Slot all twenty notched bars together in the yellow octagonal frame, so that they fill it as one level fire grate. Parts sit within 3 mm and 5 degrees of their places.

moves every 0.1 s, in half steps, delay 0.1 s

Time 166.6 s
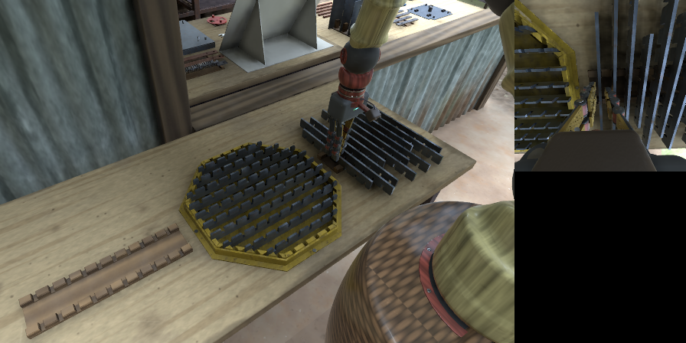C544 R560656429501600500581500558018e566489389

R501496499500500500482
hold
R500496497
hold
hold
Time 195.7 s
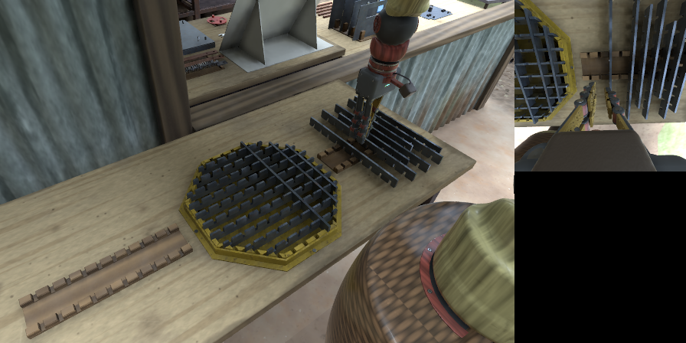C544 R576636426500600500581500559018e578474375

R521494504
hold
hold
R500496497500500500500
R500496497
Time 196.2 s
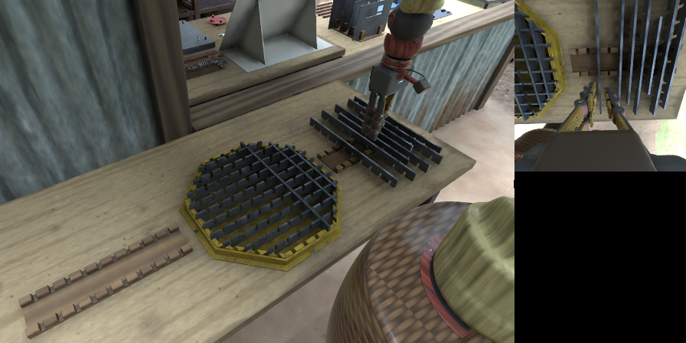C544 R580635428500600500581500559018e580475375

hold
hold
hold
R497496497
hold
R499496496
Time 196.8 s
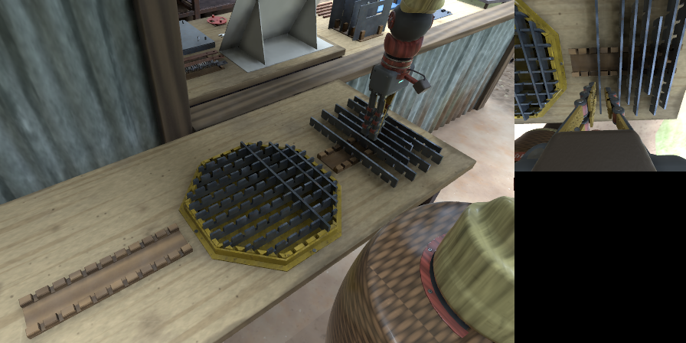C544 R580635428500600500581500559018e580475375

R499496496
hold
hold
R490508510
R480522523
R470540538
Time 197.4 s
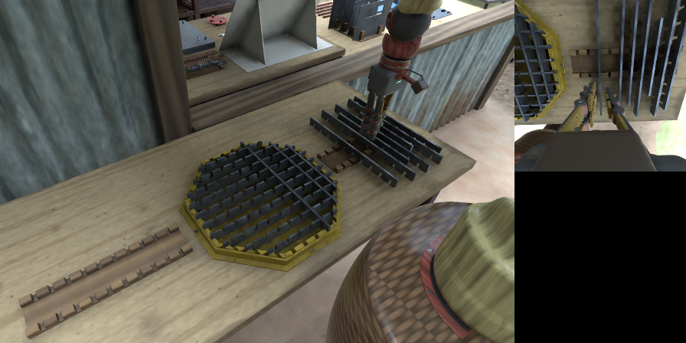C544 R578637430500600500581500559018e579477378

R465554547
R469564540
R479564524
R492552509
R499534499
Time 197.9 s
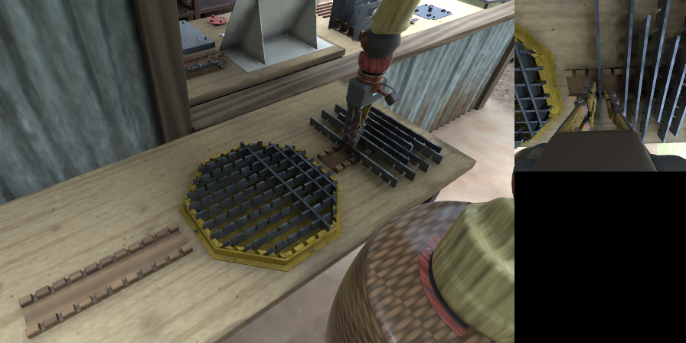C544 R572653439500600499581500559018e575491389

R501516496
hold
hold
R499496499500500500482
hold
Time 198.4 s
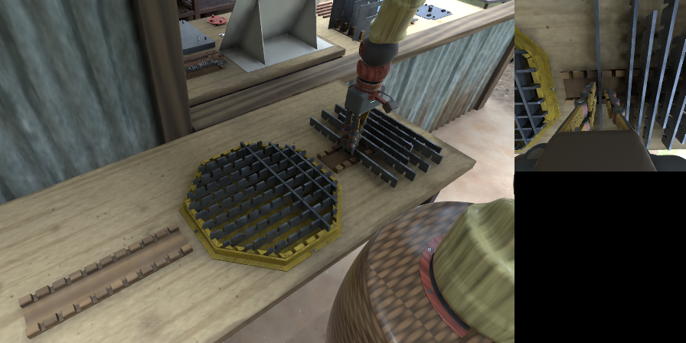C544 R572656439500600500581500559018e575493390

hold
hold
hold
hold
hold
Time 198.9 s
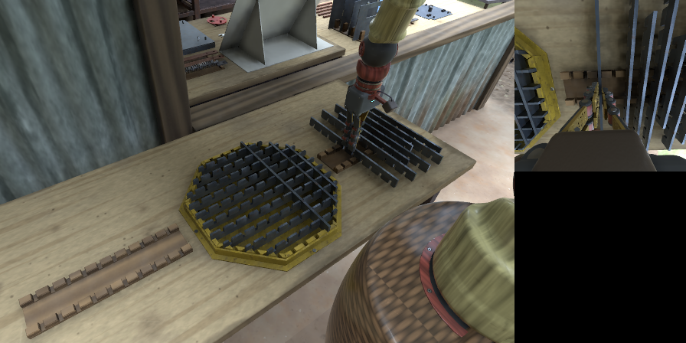C544 R572656439500600500581500559006e575493390

hold
hold
hold
hold
hold
R500478497
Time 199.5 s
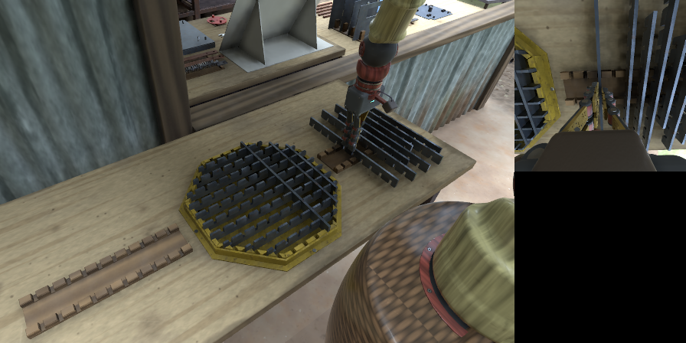C544 R572656439500600500581500559005e575493390

R499456496
R494428494
R484412487
R460418469
R432438452
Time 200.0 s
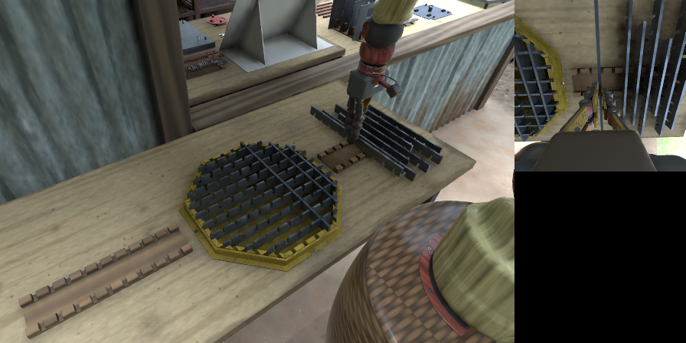C544 R569640436500600500581500559005e573481381

R415466438500500500500
R408480437
R411490434500500500500
R411492437
R411498434501500501500
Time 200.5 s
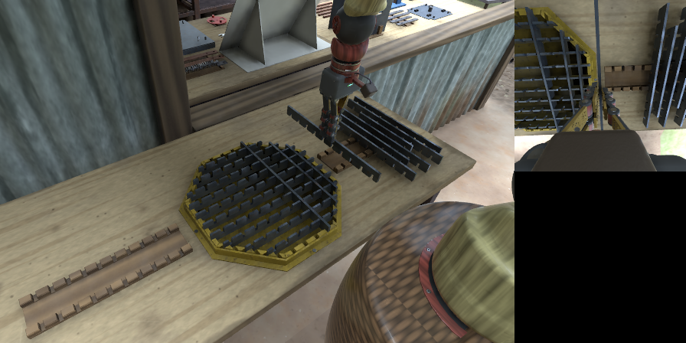C544 R546636420501600501581498558005e559474371

R411502434
R415512438
R423524446
R450534462
R474532480
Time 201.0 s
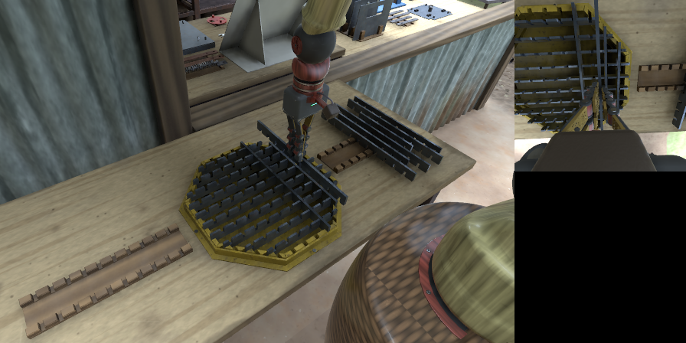C544 R527641406501600502581498558005e545475367

R493518493
R501504499
hold
hold
hold
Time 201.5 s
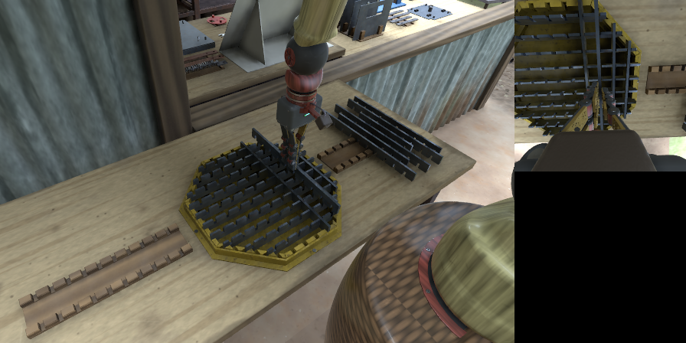C544 R526644405501600501581499558005e544477368

hold
R503496500
R504496501
hold
hold
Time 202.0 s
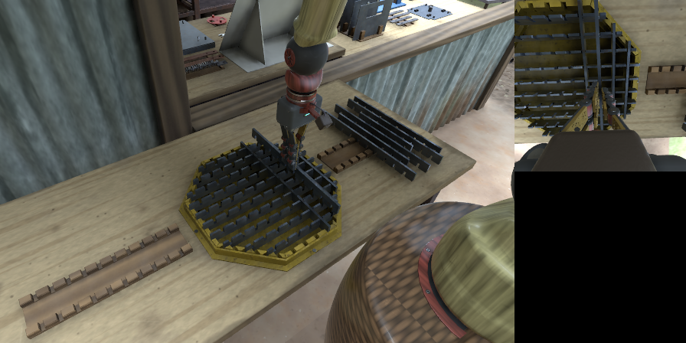C544 R526644406501600501581499558005e544478368

hold
R501504499
R501512499
R501520499
R501522499
R501520499
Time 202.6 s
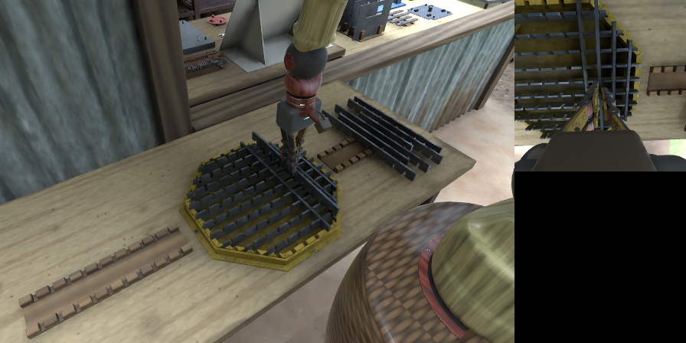C544 R526648406501600501581499558005e543481371

R503516500499500499500
R506506503500500500500
R508502503
R501498496
R496498490503500500500
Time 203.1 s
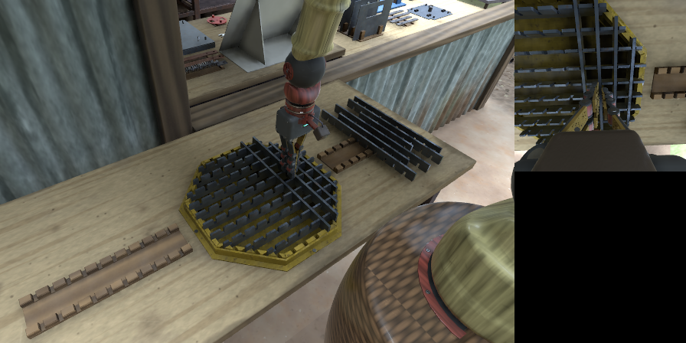C544 R526652406501600500581499558005e542484373

R499498493501500499500
R506500497
R504500501497500500500
hold
hold
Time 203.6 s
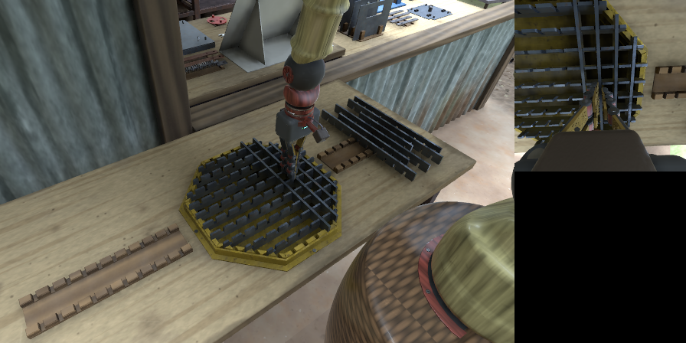C544 R526653406501600500581499558005e542484373

hold
hold
R503496500500500500510
R503496500500500500507
hold
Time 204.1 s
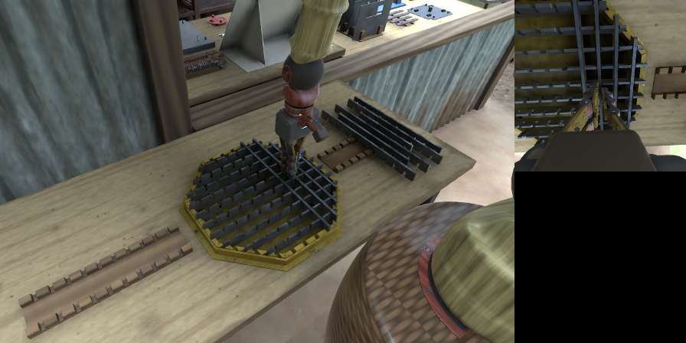C544 R526653406501600501581498558007e542484373

hold
R501498499
hold
hold
hold
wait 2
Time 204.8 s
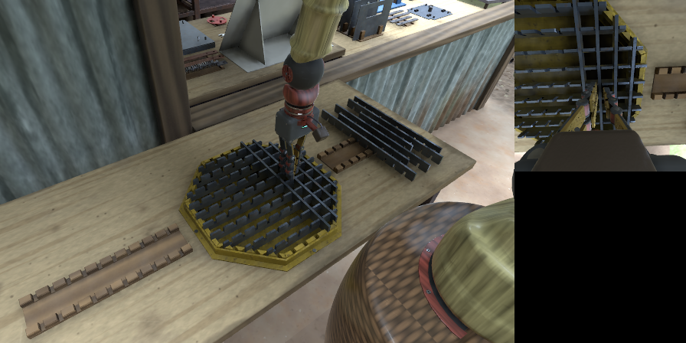C544 R526653406502600501581498558013e542484373

hold
R506476500500500500505
R516456504
R544442515
R575444527
R598454538
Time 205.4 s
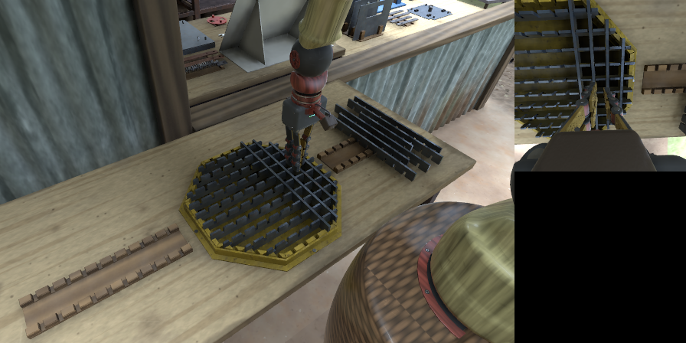C544 R534643409501600501581498558018e549477370

R608470542
R609482544
R608486545
R608488542500500500500
R609488541
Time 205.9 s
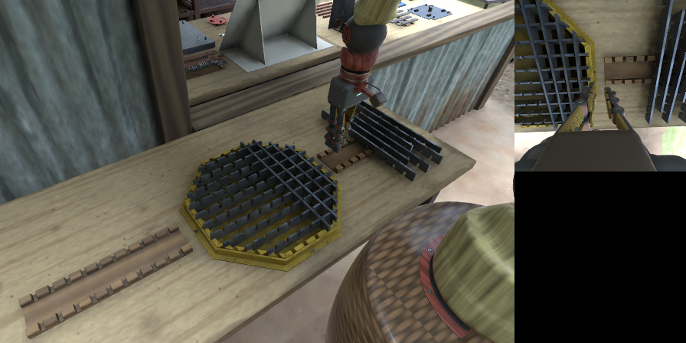C544 R561638420500600500581500558018e568475373

R608488542
R608488542
R603488541
R598490538500498497500
R576492528
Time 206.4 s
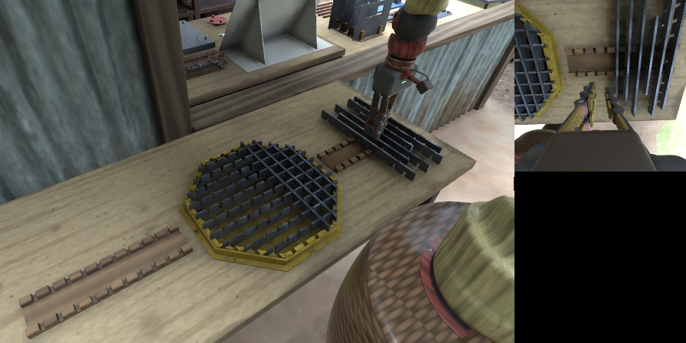C544 R587636431499600500581501559018e584477376

R552492521
R525494508
hold
hold
hold
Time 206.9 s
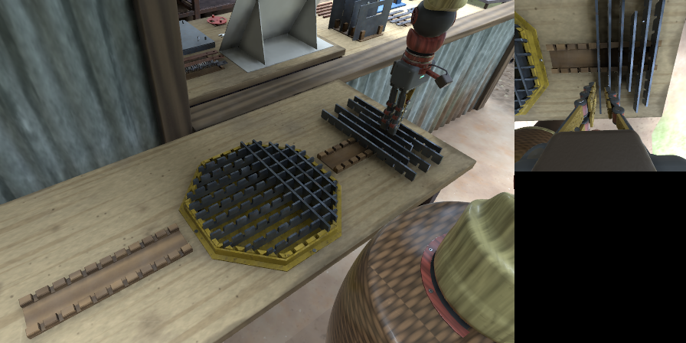C544 R594635434500600500581500559018e588478377

hold
hold
hold
R499496496
hold
hold
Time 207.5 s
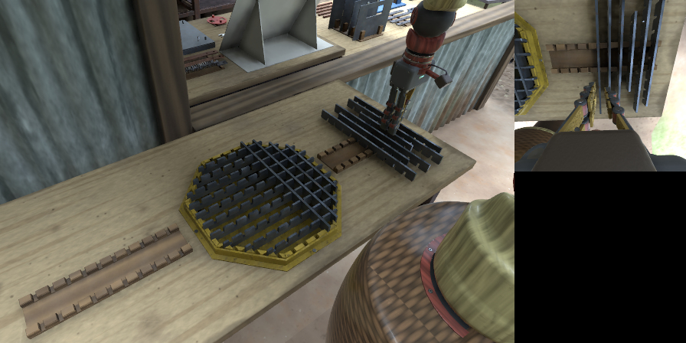C544 R594635434501600500581500559018e588478377

hold
R489508511
R477520528
R463538548
R458548557
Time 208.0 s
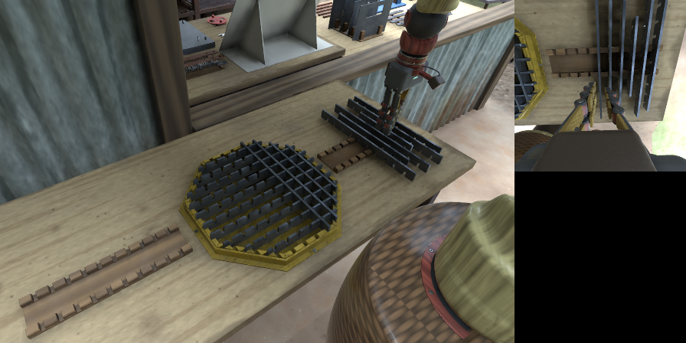C544 R590640440501600499581500559018e586483381

R462562550
R472564534501500501500
R486556514
R497538503
R500518497
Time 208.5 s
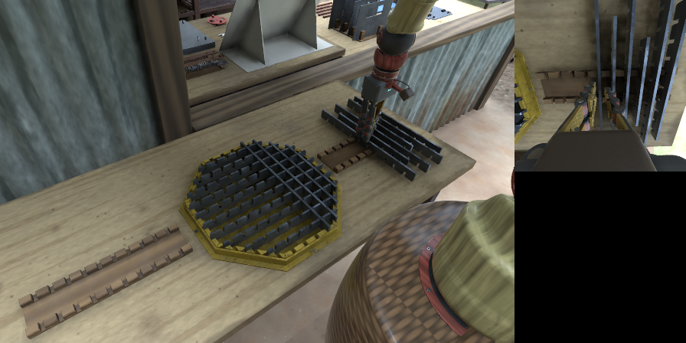C544 R584655448500600499581500559018e583496391

hold
hold
R499498496500500500482
hold
hold
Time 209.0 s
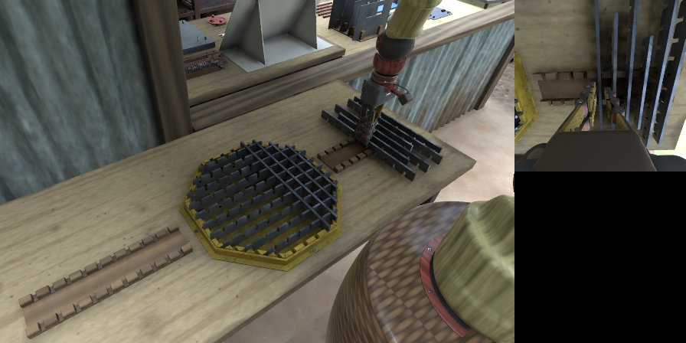C544 R584656448500600499581500559017e583497392

hold
hold
hold
hold
hold
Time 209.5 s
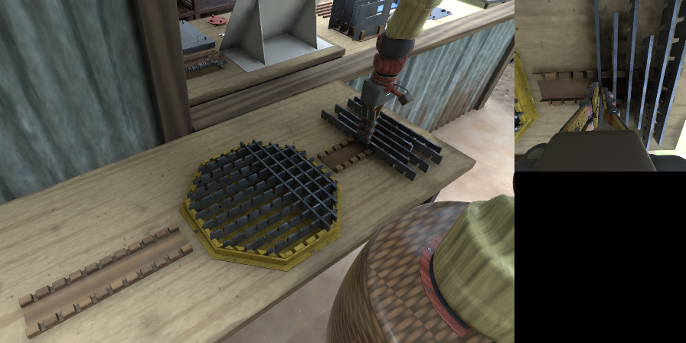C544 R584656448500600499581500559006e583497392

hold
hold
R500478497
R500456497
R496426496
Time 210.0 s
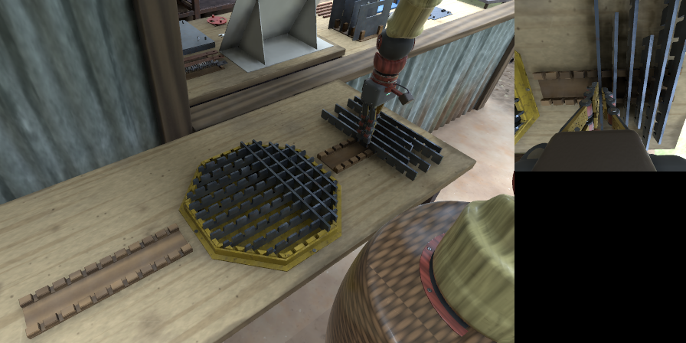C544 R585653448500600499581500559005e583495390

R486410489
R460418469
R435438452
R416464439500500500500
R412478438
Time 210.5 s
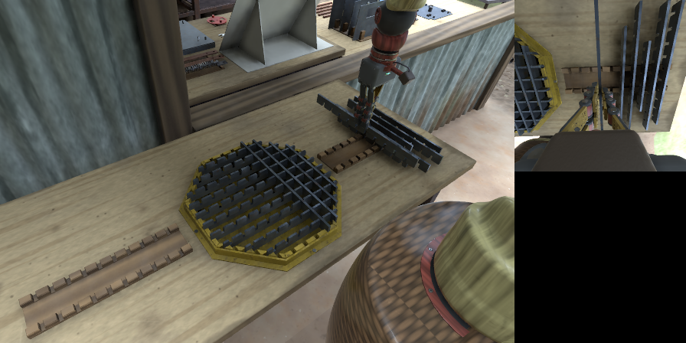C544 R573637439500600500581500558005e576480379

R412490435500500500500
R414492437
R412494435501500501500
R411494434
R411494434
